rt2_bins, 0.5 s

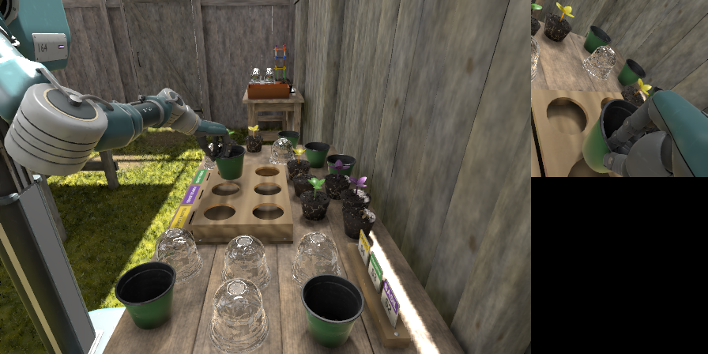R 455 73 156, 16 17 -97, 75 63 23, 3, tips 16 34 125, 21 51 126, 4 52 124, -13 48 122, -28 55 109. Base. Camera 526 -764 470, 8 90 -43, 100 -9 -1

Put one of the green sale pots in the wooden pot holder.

0 117 104 120 128 128 128 255 128 128 128 128 128 128 128 128 128 128 128 128 128 128 128 128 128 128
